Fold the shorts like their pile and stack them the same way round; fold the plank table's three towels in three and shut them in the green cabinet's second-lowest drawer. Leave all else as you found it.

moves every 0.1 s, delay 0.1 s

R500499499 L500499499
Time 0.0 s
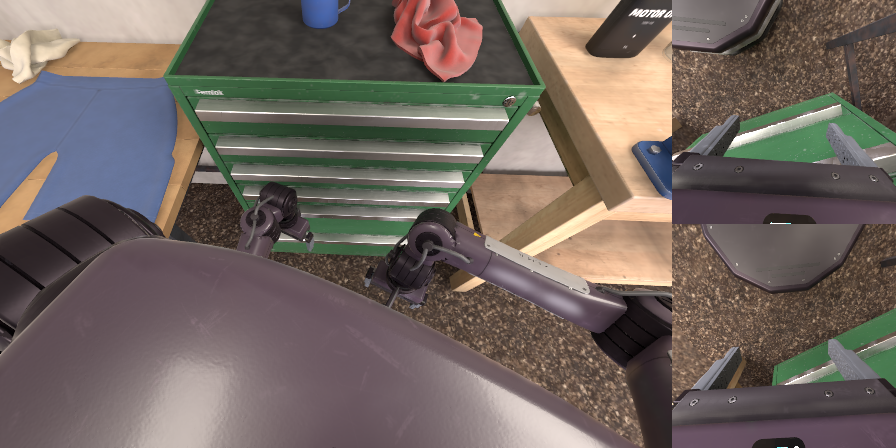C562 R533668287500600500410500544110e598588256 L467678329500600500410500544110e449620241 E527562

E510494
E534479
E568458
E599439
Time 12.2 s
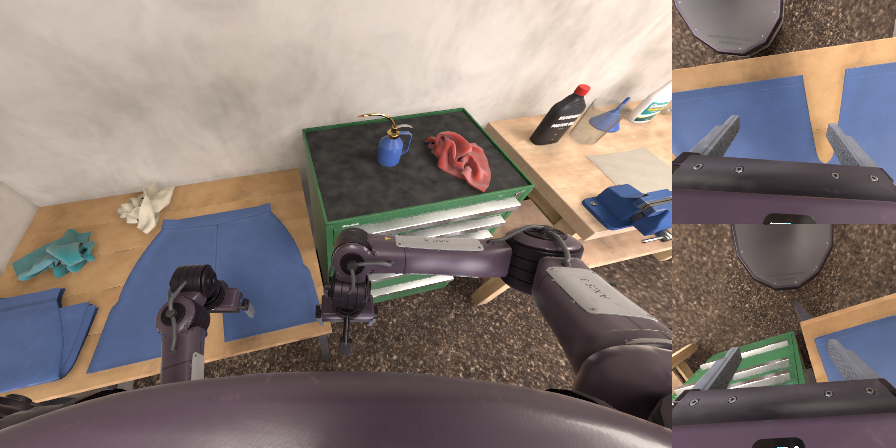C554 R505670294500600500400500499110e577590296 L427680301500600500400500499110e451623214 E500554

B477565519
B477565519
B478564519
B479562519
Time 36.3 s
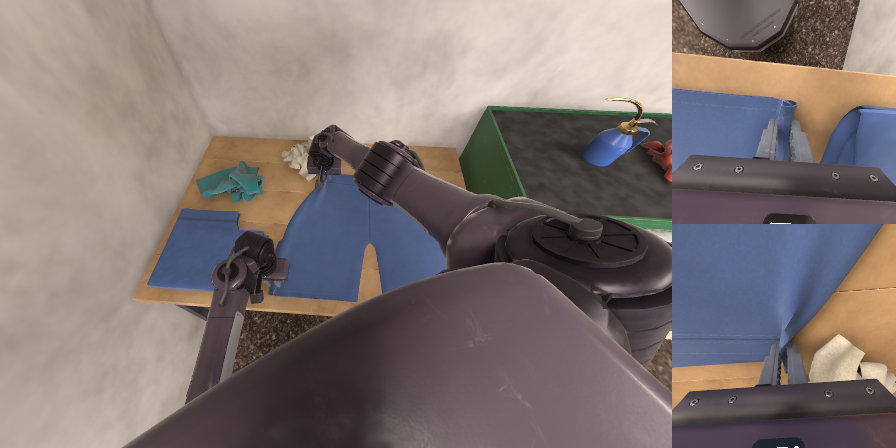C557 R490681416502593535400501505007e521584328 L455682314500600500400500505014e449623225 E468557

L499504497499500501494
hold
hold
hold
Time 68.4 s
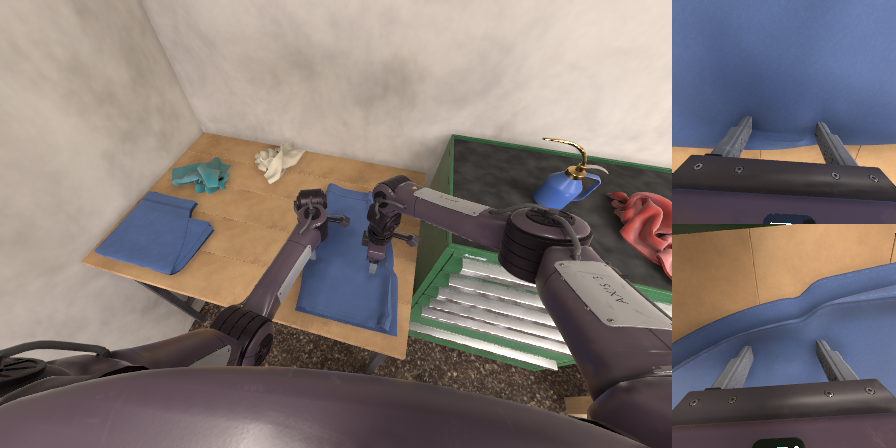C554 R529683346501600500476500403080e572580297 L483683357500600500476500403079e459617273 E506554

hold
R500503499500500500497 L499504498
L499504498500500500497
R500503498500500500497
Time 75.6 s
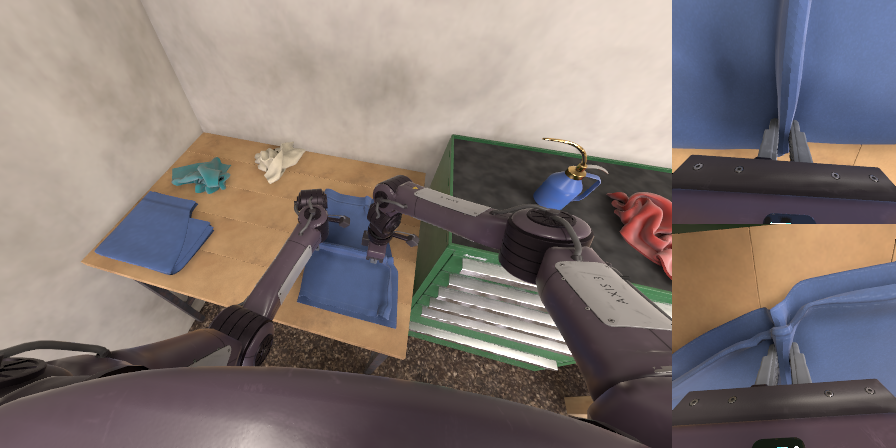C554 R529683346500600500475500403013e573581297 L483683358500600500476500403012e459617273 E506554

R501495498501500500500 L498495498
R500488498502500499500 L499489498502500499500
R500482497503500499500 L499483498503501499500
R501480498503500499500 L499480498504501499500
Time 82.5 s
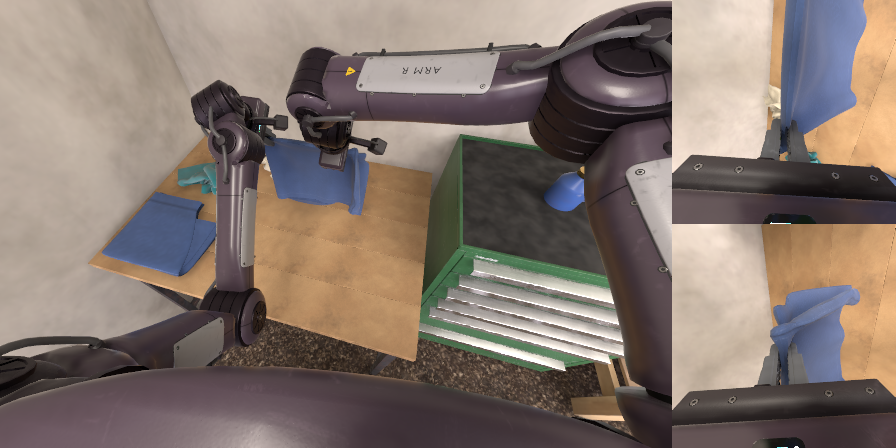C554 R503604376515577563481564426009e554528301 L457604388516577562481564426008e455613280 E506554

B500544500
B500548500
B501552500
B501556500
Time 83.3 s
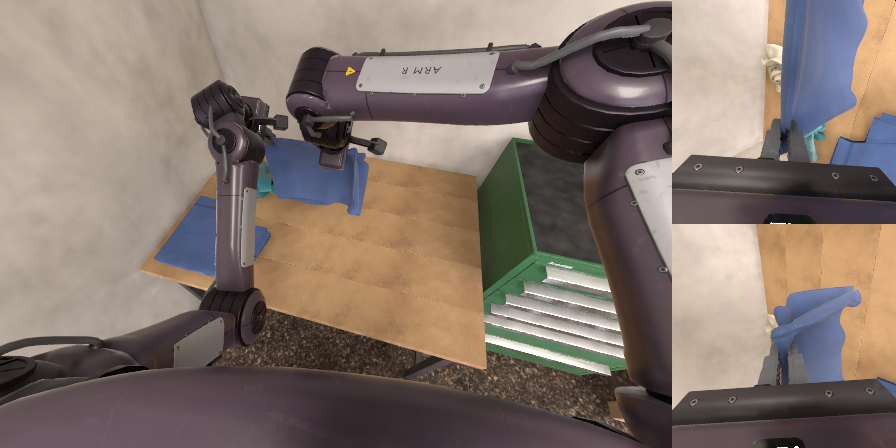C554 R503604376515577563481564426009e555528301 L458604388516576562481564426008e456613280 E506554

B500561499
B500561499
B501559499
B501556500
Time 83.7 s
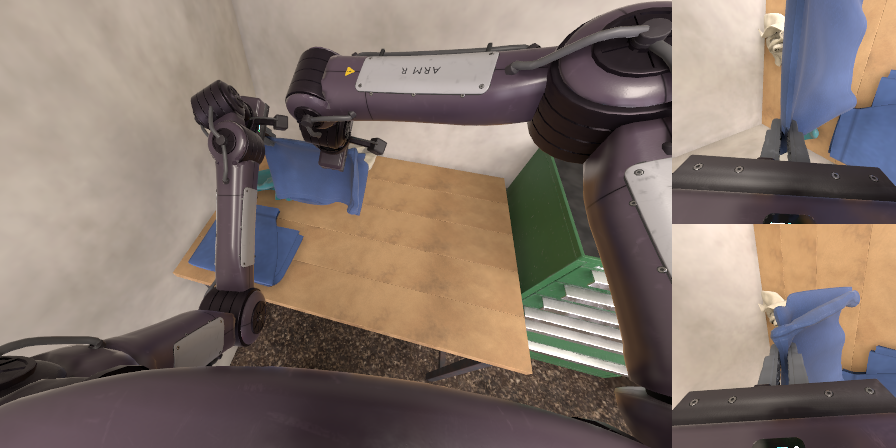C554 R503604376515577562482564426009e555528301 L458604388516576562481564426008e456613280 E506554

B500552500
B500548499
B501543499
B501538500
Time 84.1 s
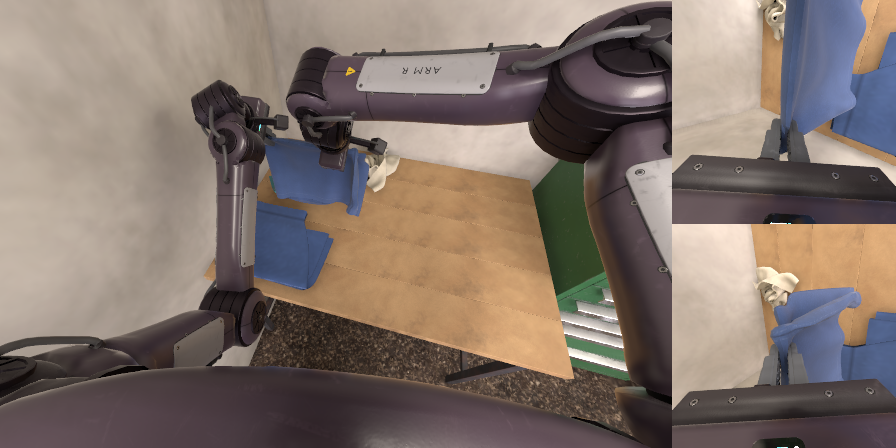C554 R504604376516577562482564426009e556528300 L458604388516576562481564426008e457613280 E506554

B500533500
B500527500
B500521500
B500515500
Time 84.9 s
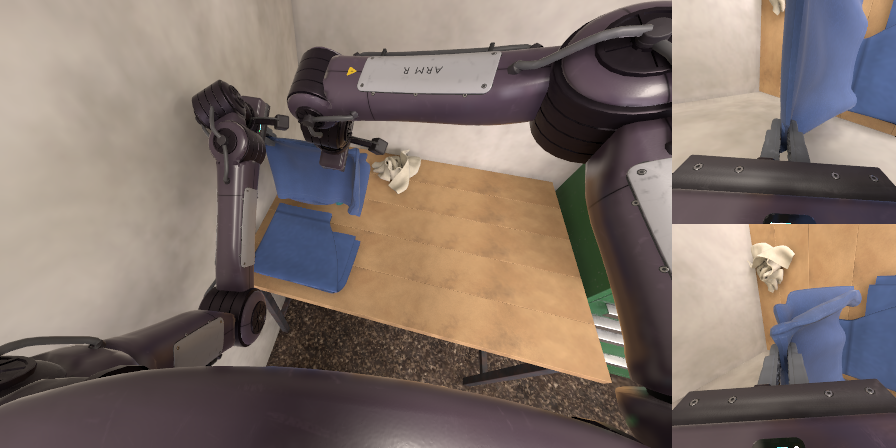C554 R504604376516576563482564426009e556528301 L458604388516576562481564426008e457613280 E506554

hold
hold
L500499498
hold
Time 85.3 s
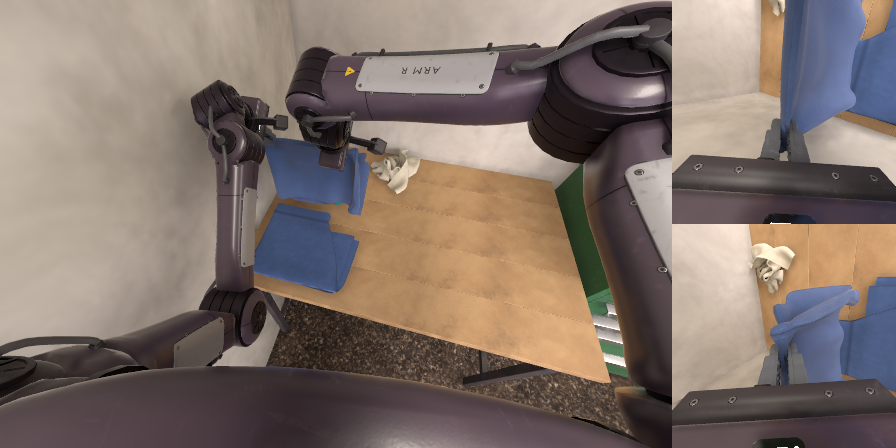C554 R503604376515577563482564426009e555528301 L458604388516576562481564426008e456613280 E506554

hold
L501498499
hold
hold
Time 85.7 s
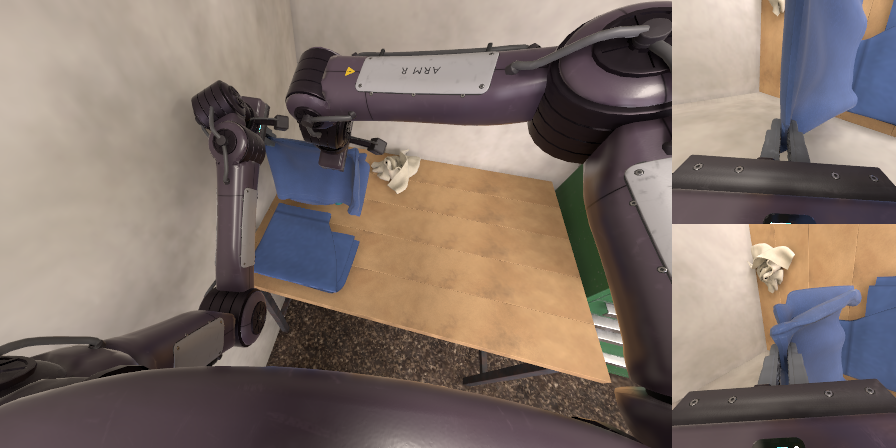C554 R503604376515576563482564426009e555528301 L458604388516576562481564426008e456613280 E506554

hold
hold
hold
hold
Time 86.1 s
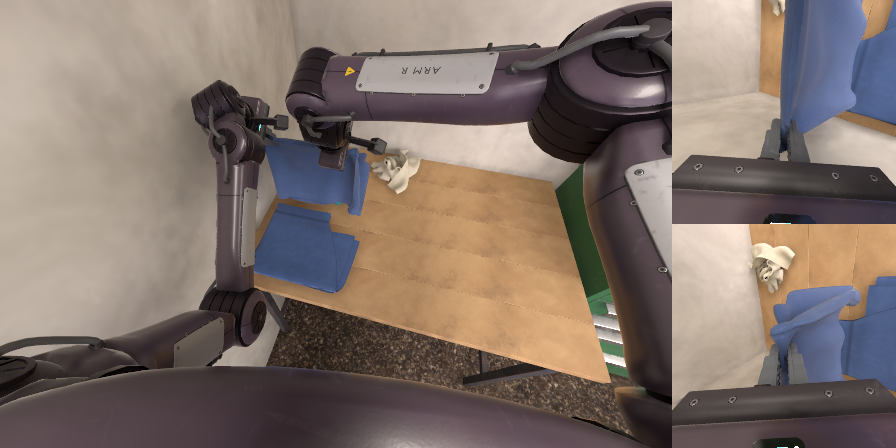C554 R503604376515576563482564426009e555528301 L458604388516576562481564426008e456613280 E506554

hold
hold
hold
Le502500499
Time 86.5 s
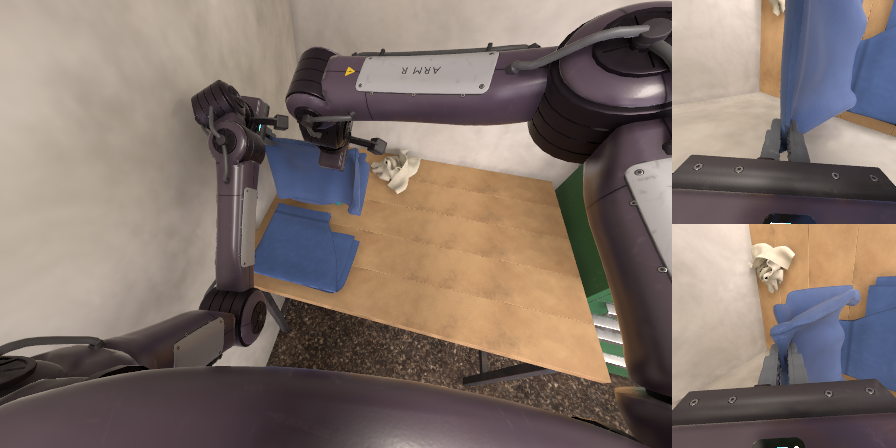C554 R503604376515576563482564426009e555528301 L458604388516576562481564426008e456613280 E506554

hold
hold
hold
hold
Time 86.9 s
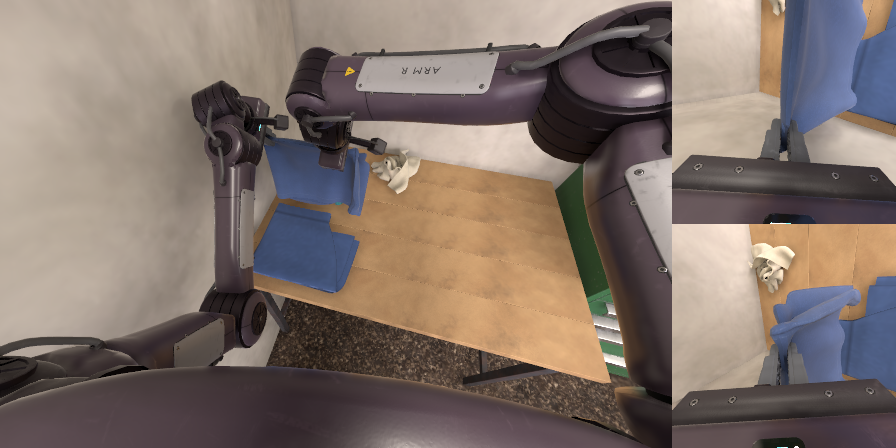C554 R503604376515576563482564426009e555528301 L458604388516576562481564426008e456613280 E506554

hold
R501502501 L500502501
R500505505 L499506504
R499508507 L498509506e500499501
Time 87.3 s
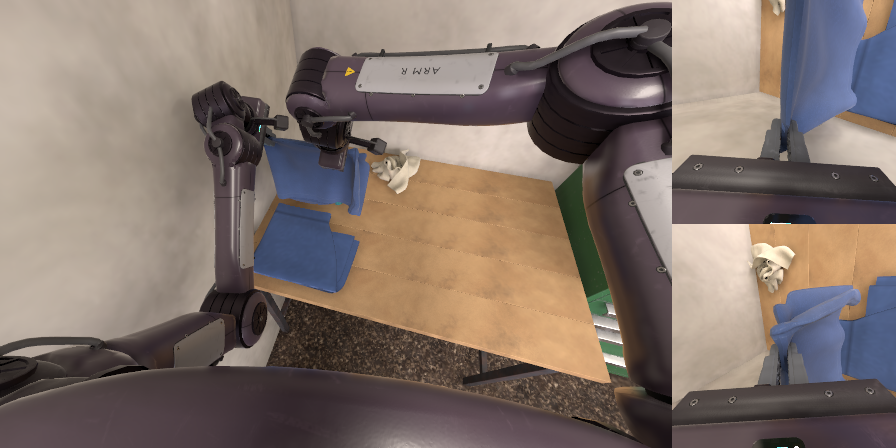C554 R503605377515577563481564426009e555528301 L458605388516576562481564426008e456613280 E506554

R498511507 L497510507e497500501
R497514505 L496515505501499500500
R498515504 L497516502
R499516499501499500500 L498516498
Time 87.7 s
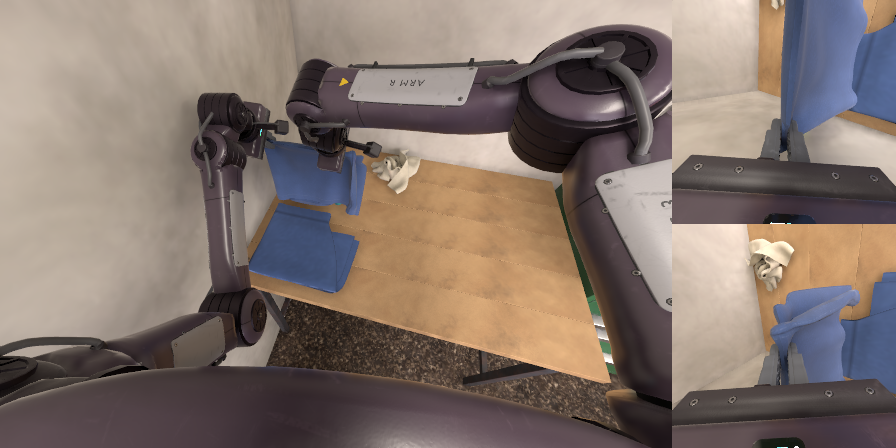C554 R502610380516577562481564426009e552532302 L456610391515576563482565426008e456614279 E506554

R500516494 L499516494501500500500
R500517488501500500500 L499517489502500500500
R498516485502500500500 L498516486
R497516483502500499500 L497516484501500499500
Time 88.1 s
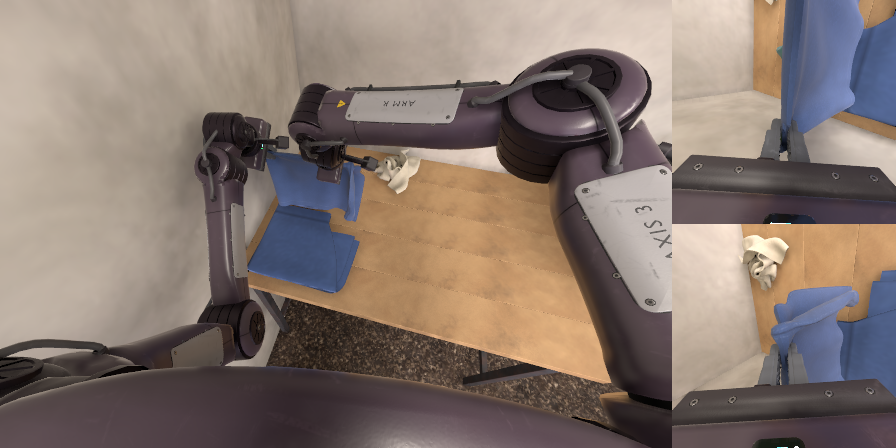C554 R501618379515576563482565426009e551536302 L455618390515576564482565427008e456617274 E506554

R497516483 L496516483502500499500
R498516484502500500500 L496515484
R498516484502500500500e495507501 L497514484502500500500e499506483
R498514484502500499500 L497514485503500500500e496506483
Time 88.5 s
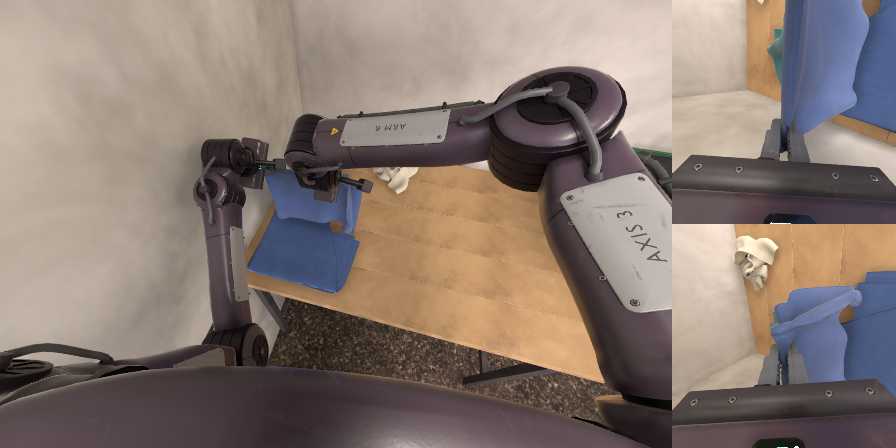C554 R499625372516574565483567428009e551540303 L454626383516574565483567428008e458620265 E506554

R497513484502500499500 L496514484e495506483
R497514483502500500500 L496514483502500499500e495506483
R498514483502500500500 L497513483503500499500
R498513483503500499500 L497514484
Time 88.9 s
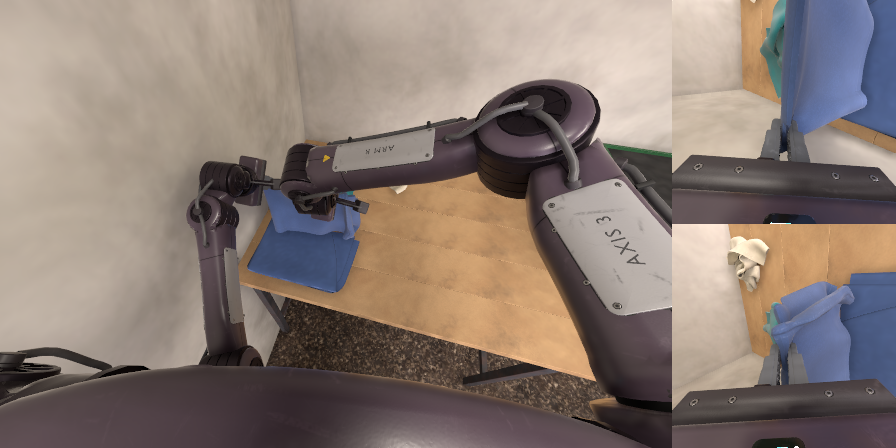C554 R498632366516572568483569430009e548543304 L452632377516572568483570430008e457623256 E506554

R498514483 L497513484502500500500e495503482
R497514483502501499500 L497514484503500500500e490503481
R497514484502501499500 L496514484503500499500e492503481
R497514484503500500500 L497514484502500499500
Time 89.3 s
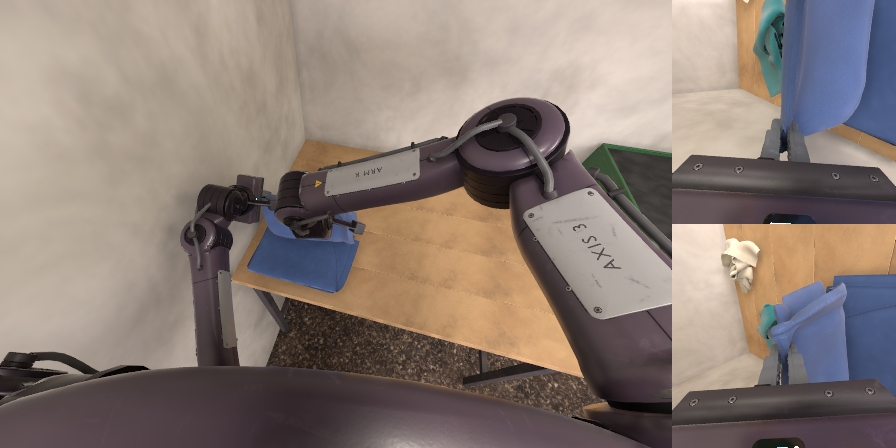C554 R496639359517569570484572432009e544547304 L451639370517569570483572433008e455625246 E506554

R498513485 L497513486502500500500
R499511487502500500500 L498511488502500500500
R499509489 L498509489
R499508491501500499500e499515499 L499507491501500500500
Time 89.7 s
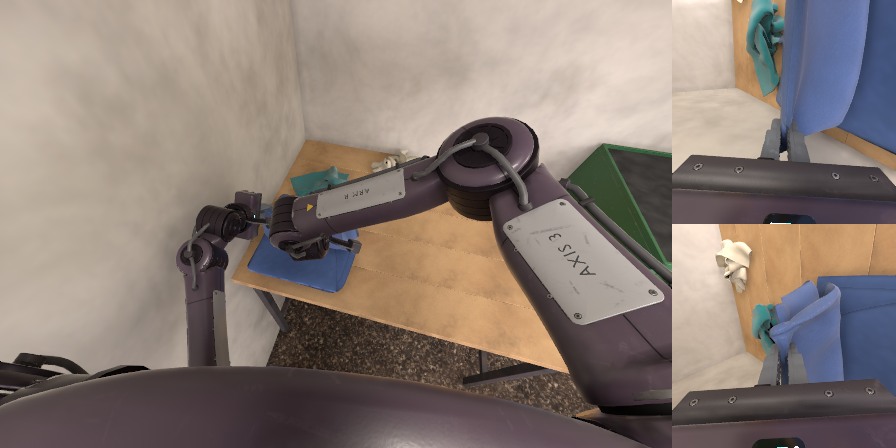C554 R495645353517567572484574435008e541552303 L449645364517567572484574435008e454625238 E506554

R500506493501500499500e502516499 L499505493501500500500
L500502496
R501499498 L500500498501500500500
hold
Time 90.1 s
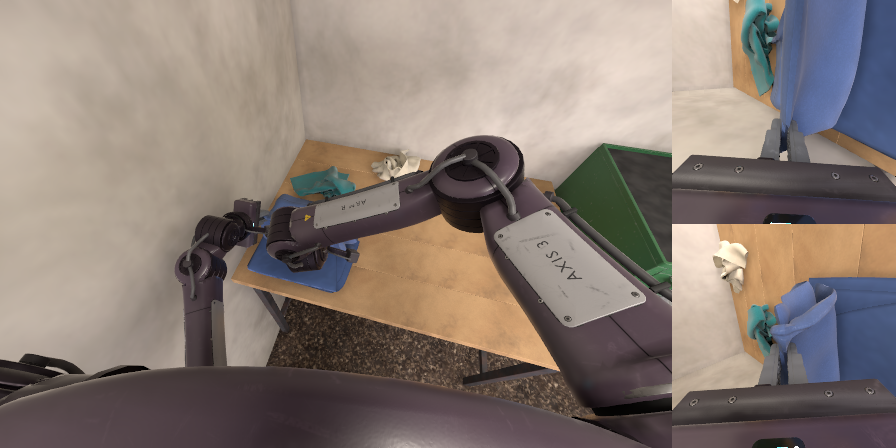C554 R494647351518566573485575436008e541557303 L449647362518566573484575436008e455625235 E506554

hold
hold
hold
R501502497 L500502496
R500506494501500500500 L500505493501500500500
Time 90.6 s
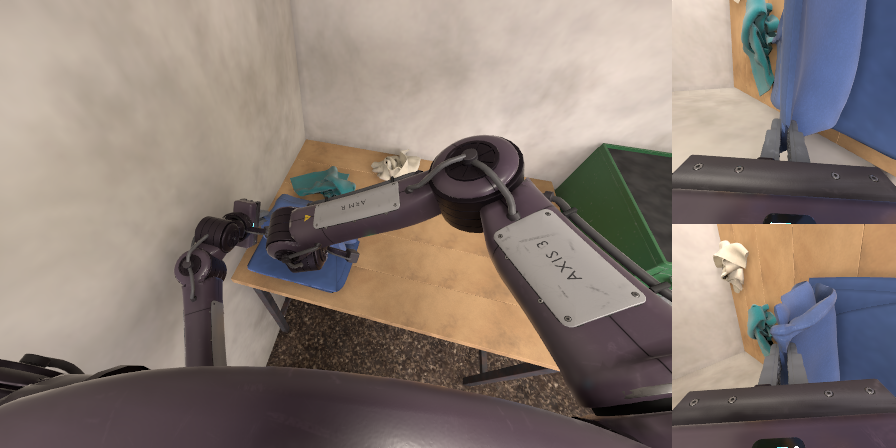C554 R494647350518566573485575436008e541557303 L449648361518566573484575436008e455625235 E506554

R499509490502500500500 L499508491502500499500
R498511487502500500500e495516496 L498510489502500499500
R498513486503500499500e498523496 L497513486502499500500
R498514486e499526495 L497514486503499500500e491498483
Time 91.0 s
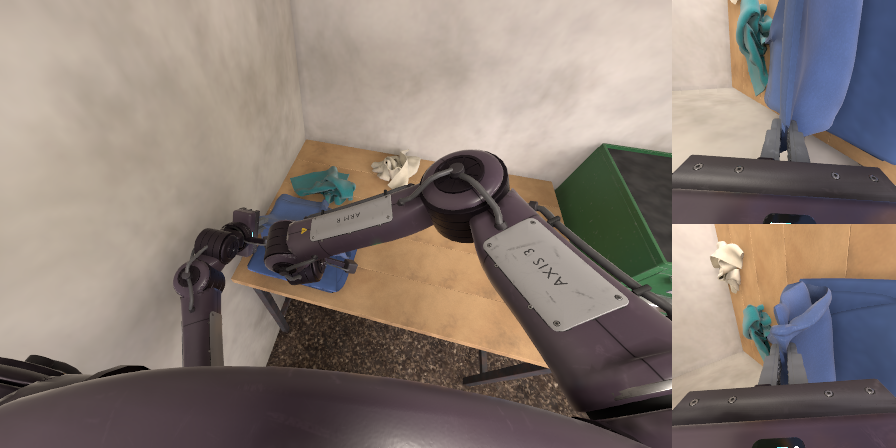C554 R493652346518564575485577438008e540561302 L448652358518564575485577438008e455625230 E506554

R498514486503500500500e500525494 L498513486503500499500e484499484
R498513486503500500500e500525493 L497513485503500499500e488498485
R498513485503500500500e500525492 L497513485503500499500
R498513485503500499500e499525491 L498513485
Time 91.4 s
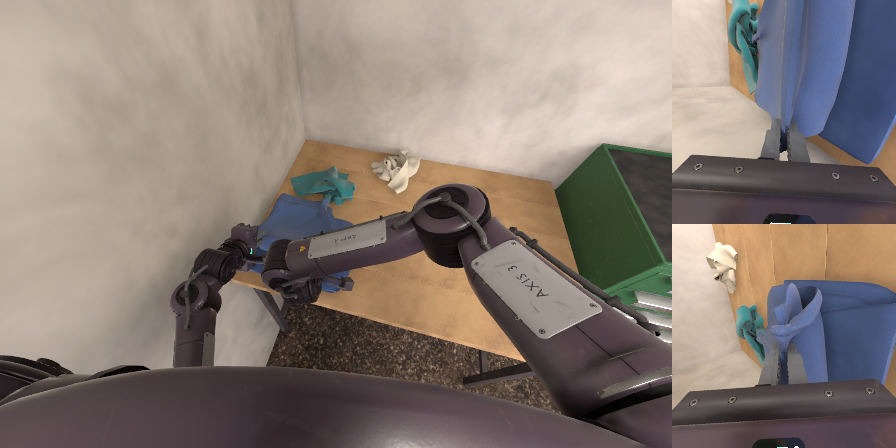C554 R492659341518561577486579441008e539573300 L446659351519561577486579441008e451623222 E506554

R498513485502500499500e499525489 L498513485502500500500
R498513485502500500500e500523489 L497513485503500500500
R497513485503500500500e500523488 L497513485503500499500
R497513484503500500500e500522487 L497512485503500499500
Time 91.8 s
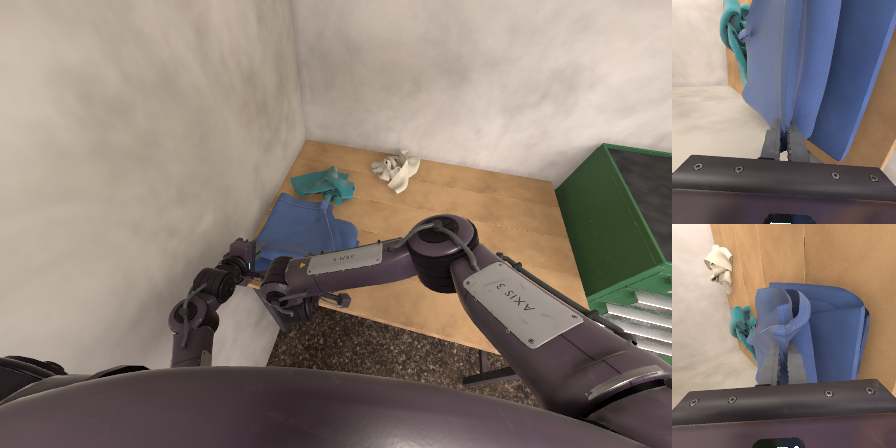C554 R490665335519558579486582444008e539583295 L445665345519558579487582444008e451622216 E506554

R497512485502500499500e500519488 L497512486
R498510486502500499500e501517489 L498511487502500500500
R499508489502500500500e501512492 L498508489502500500500
R499506491e501507495 L499506491502500500500
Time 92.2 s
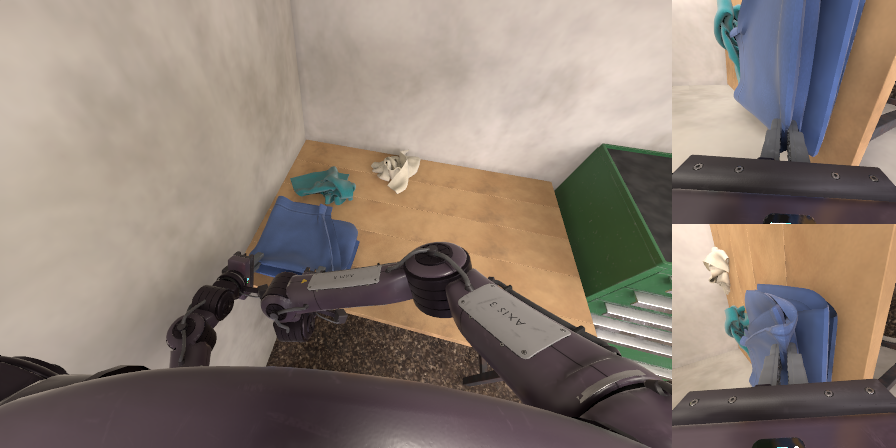C554 R489670329520555581487584447008e539593290 L444670340520555581487584447007e452620211 E506554

R500503495501500500500e501503498
hold
L500499500
hold
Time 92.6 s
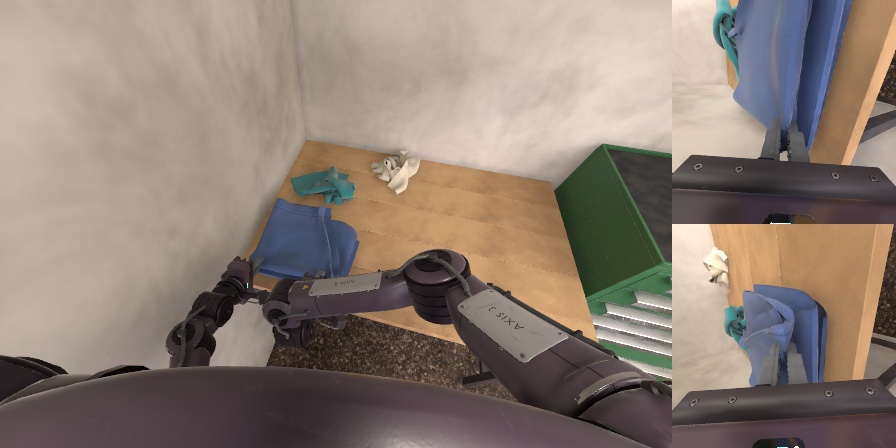C554 R489672328520554582487584448008e540595288 L443672338520554582487584448008e452619210 E506554

L500499499
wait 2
R501500498 L500500499
R501501496 L500500497
R501501495e503505498 L499501496501500500500
R501501495501500500500e505506497 L499501496
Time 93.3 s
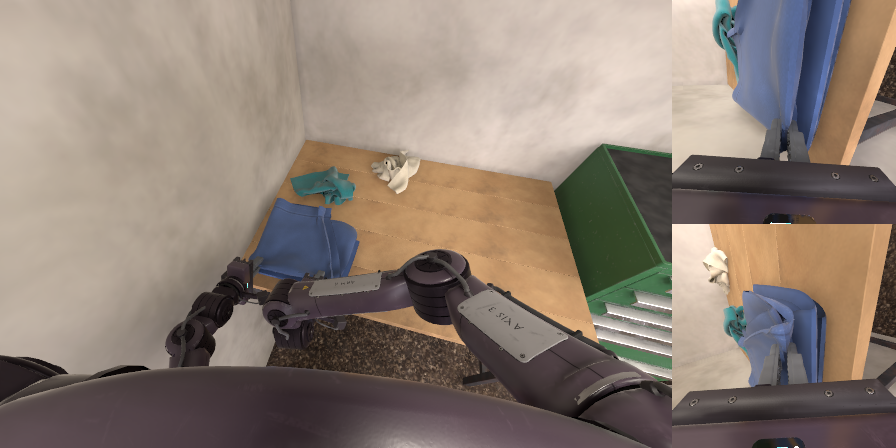C554 R489672327520554582487584448008e540596288 L443672338520554582487584448008e452619209 E506554

R500501495e504504498 L499501495
R500500495501500500500e503503498 L499500496501500500500
R501500496 L500501497
hold
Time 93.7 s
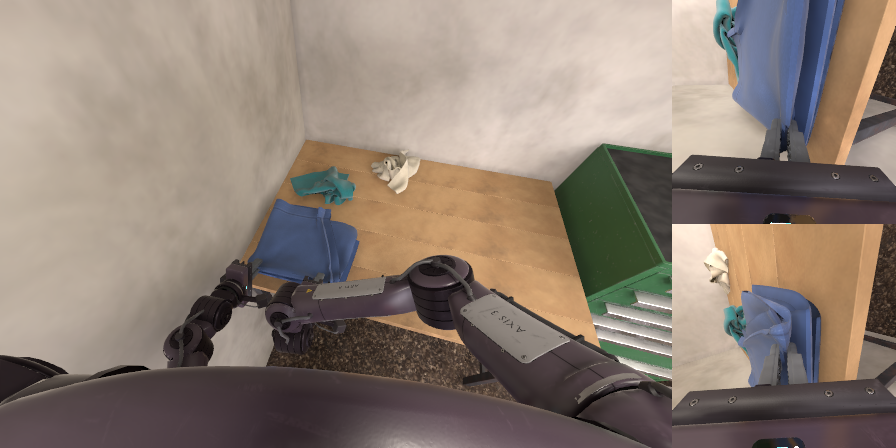C554 R488673326520553583487585449008e541598287 L443672337520553583488585449008e451619208 E506554

L500500498
hold
hold
L501499499500500500500
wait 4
R501500498500500500518 L500499499500500500518
hold
hold
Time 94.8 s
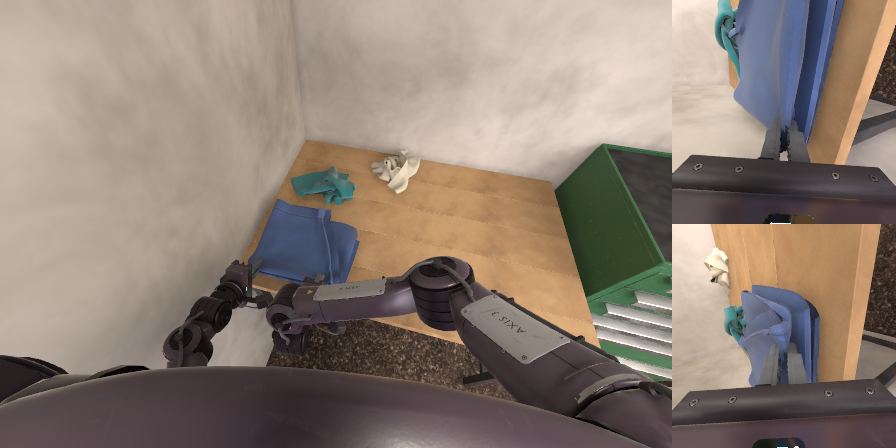C554 R488673325520552583488585449008e542598286 L443672337521552583488585449008e451618208 E506554

hold
hold
hold
hold
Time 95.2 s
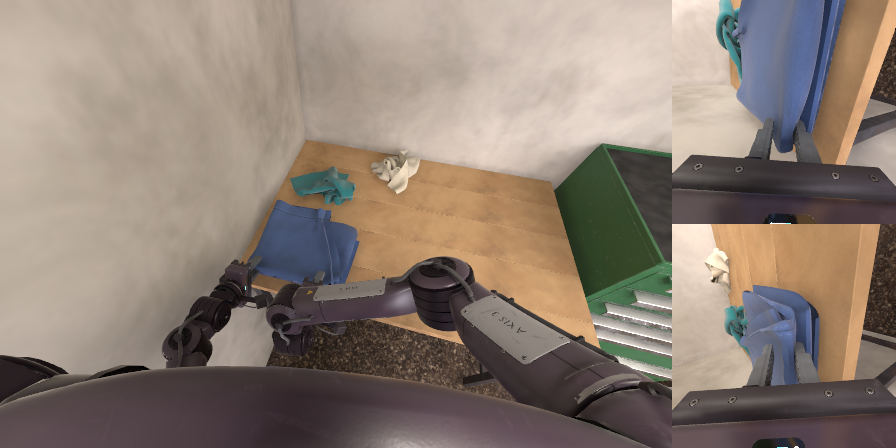C554 R488673325520552583487585449025e541598287 L442672337520552583488586450025e451619209 E506554

hold
L501501499
hold
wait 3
R500500496 L500502494
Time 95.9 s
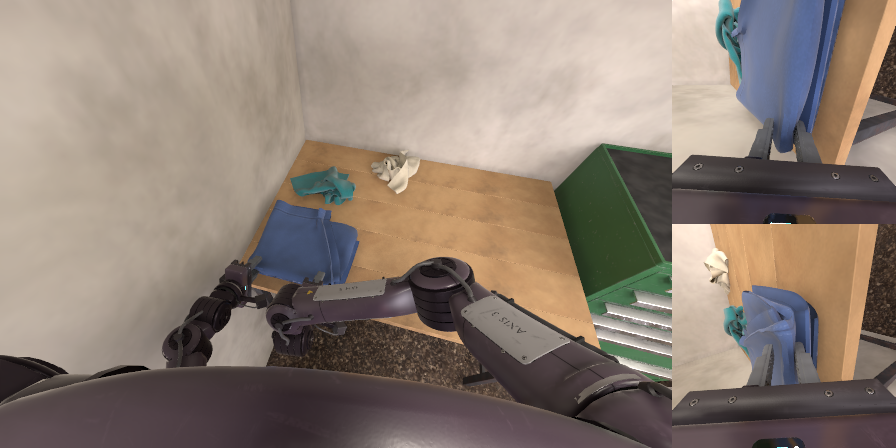C554 R488673325520553583488585449026e541598287 L443672337520552583488586450025e451619209 E506554

R498499491 L499502488499500500500
R497498486e507511492 L498502482
R496496482500500500500e510513490 L497499480e494492485
R496495482e508511490 L497496482499500501500e487491484
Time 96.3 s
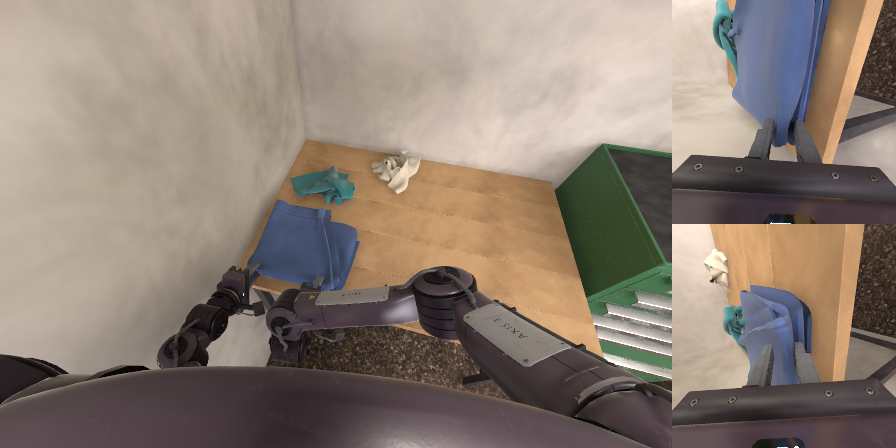C554 R487672321520553583488585449026e543601284 L442673331520553583488585449026e452617205 E506554

R497495484e507509492 L497496483e490492486
R497494485499500500500e509508493 L497495485498500500500e496493488
R497492486497500501500e509509491 L498492486497500500500e499493489
R498488487497500501500e508510490 L498488487497500501500e499492489
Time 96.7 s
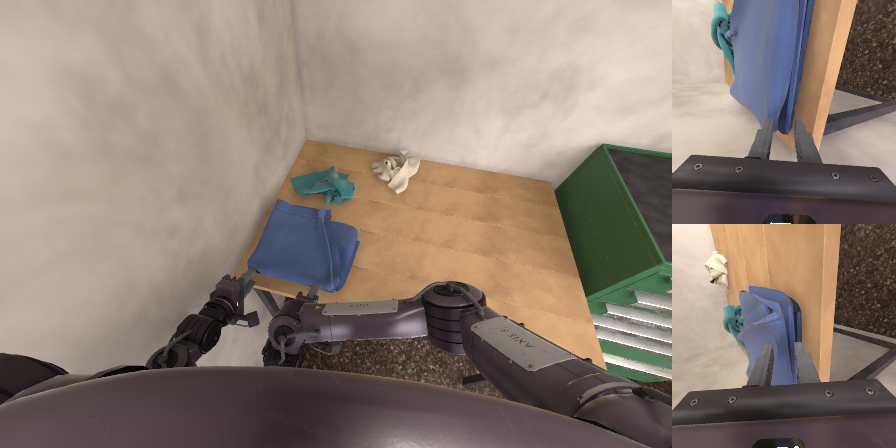C554 R486670314520554582487584447026e547607280 L440671325520555581487584447026e448613199 E506554

R498487487497500501500e509509490 L498487487497500501500
R498488489498500501500e508506493 L499488490498500501500
R499490493499500500500 L499490493498500501500
R500494497499500500500 L500494496
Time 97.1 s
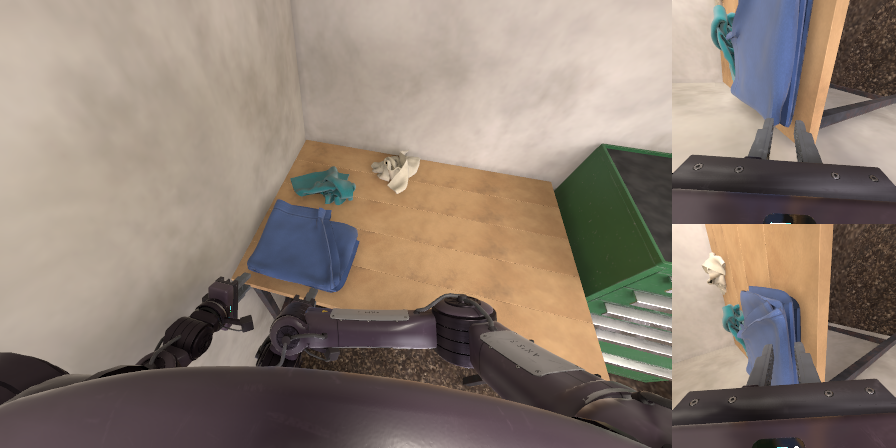C554 R484665310519558579486582444026e551611276 L439666320519558579486581443026e448610195 E506554

hold
hold
R501500499
hold
hold
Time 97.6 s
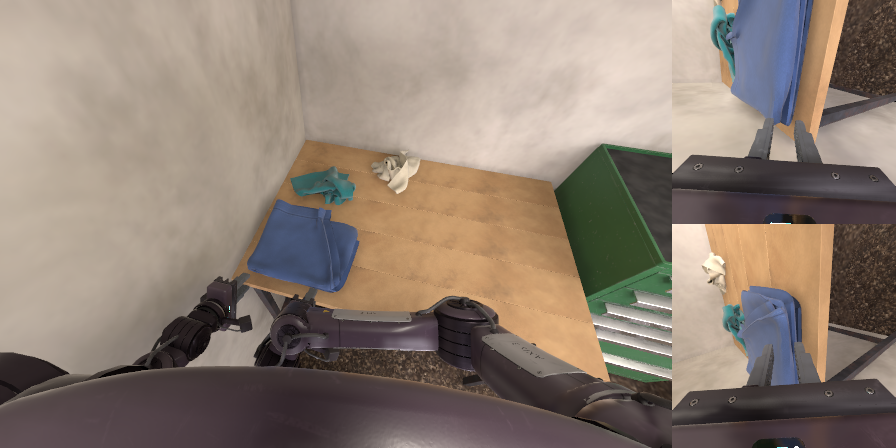C554 R484664309519558579486581443026e552611275 L439665320519559578486581443026e448609194 E506554

L501499499
R502500499 L502499499
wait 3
E494499
E476494
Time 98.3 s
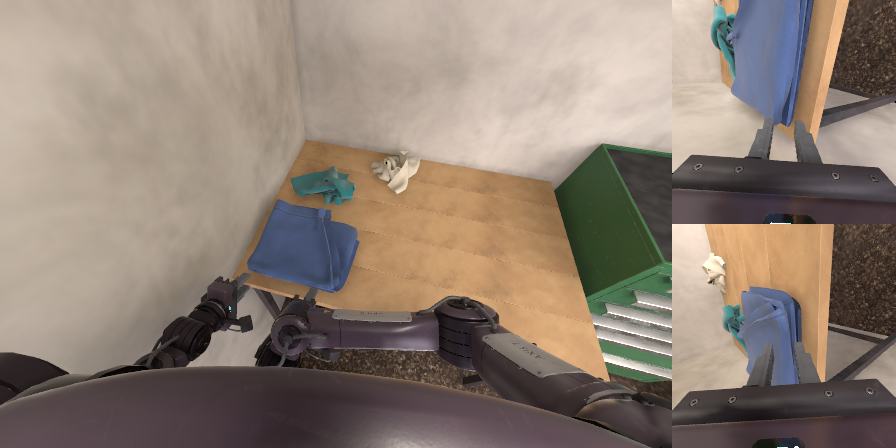C554 R485664309519558579486581443026e552611275 L439665320519559578486581443026e448609194 E506554

E449486
E419477
E391469
E367463
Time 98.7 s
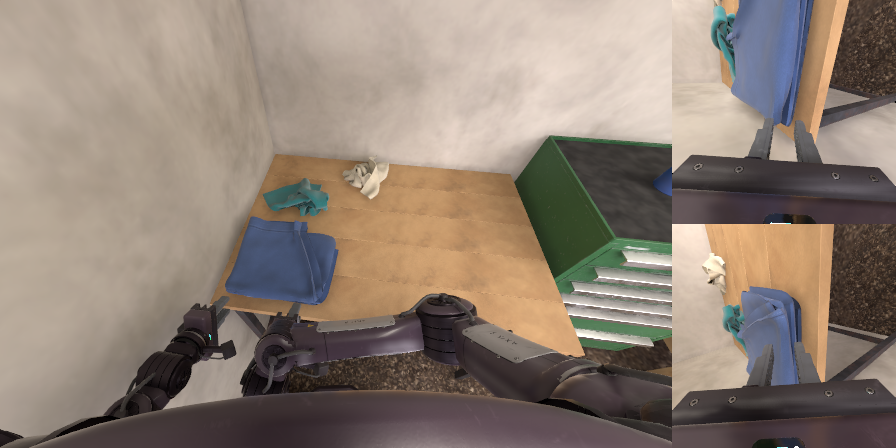C551 R471665304505558581497581442026e543612283 L424666307504559581497581441026e456610184 E495551

E351458
E342456
E342455
E350458
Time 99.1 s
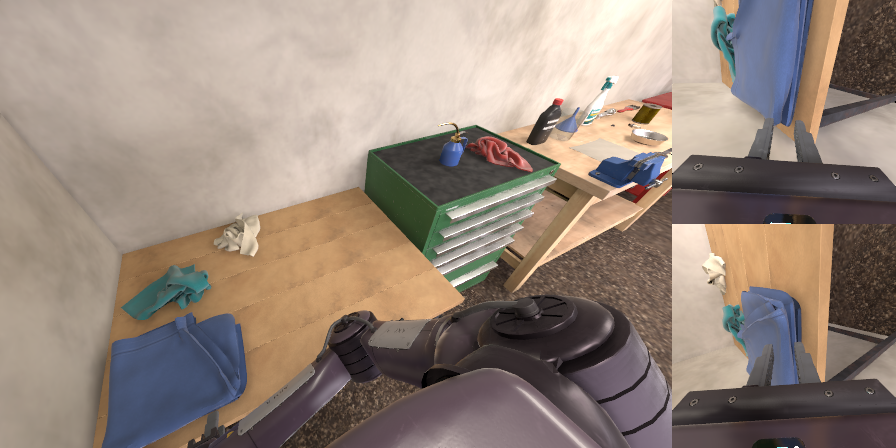C541 R433669272457558569532581451026e505616297 L394669246457559568532581450026e491614165 E460541

R501499500 E365462
E388468
E417476
E449486
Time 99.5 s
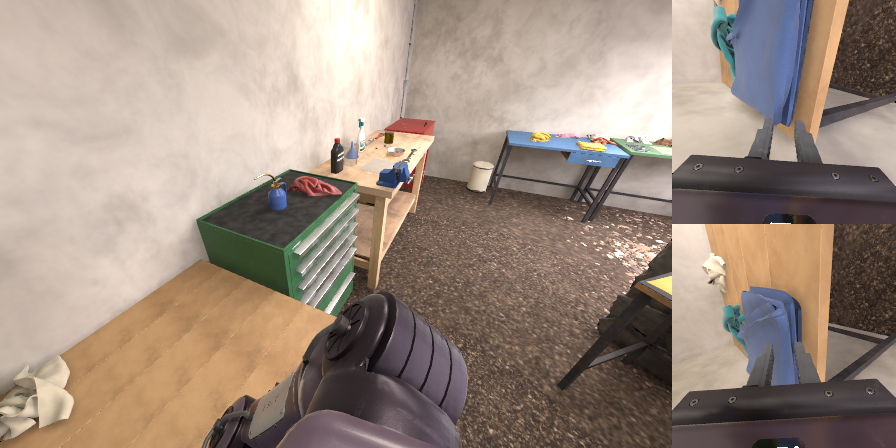C531 R420673224425558531554581478026e464620286 L403673181425559530555581478026e529618170 E424531

hold
hold
hold
hold
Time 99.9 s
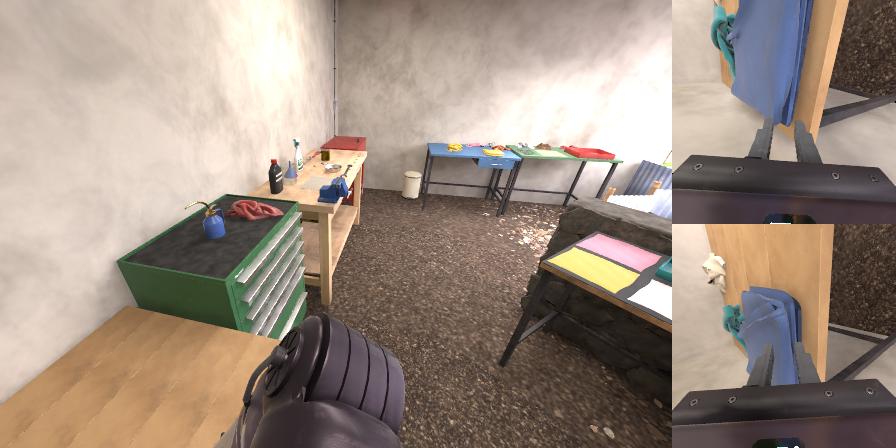C528 R422674210421558517557581488026e455621278 L413674164421559517558581488026e539619176 E414529

hold
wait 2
B497497494
B492491483
B485484469
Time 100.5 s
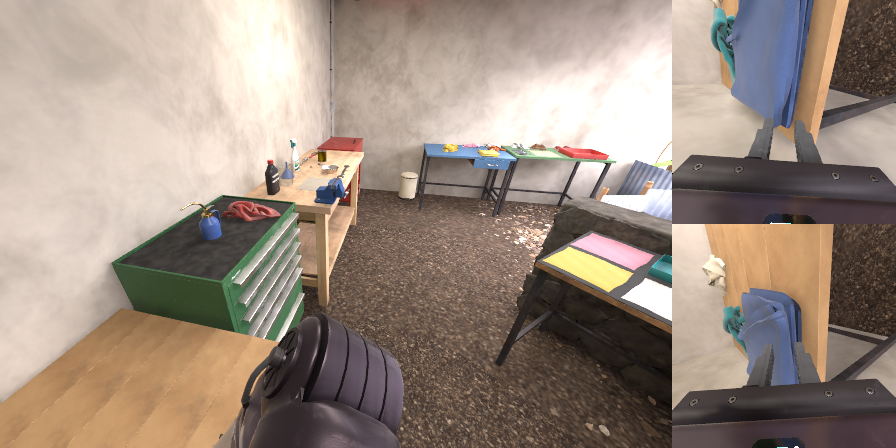C528 R423674210421559517557581488026e455621278 L413675164421559517558581488026e540619177 E414529

B479477456
B473471446
B469467438
B466464431
